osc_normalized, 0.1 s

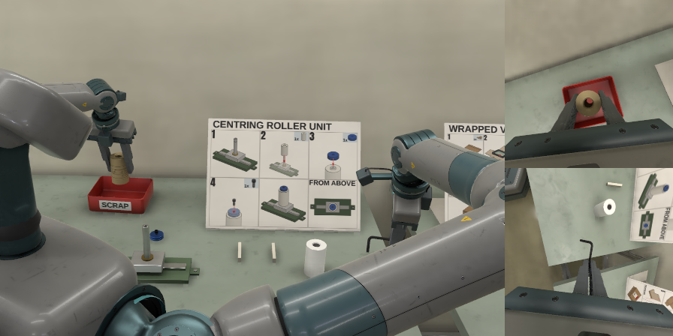R 706 -314 1000, 36 11 -93, 88 28 37, 4. L 771 499 927, 33 12 -94, 34 -94 0, 48. Base. Camera -300 -517 1625, 79 43 -43, 49 -87 3

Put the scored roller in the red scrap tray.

[0.000, 0.000, 0.000, 0.000, 0.000, 0.000, 1.00, -0.002, -0.005, -0.019, 0.000, 0.000, 0.000, 0.42, 0.000, 0.000, 0.000]
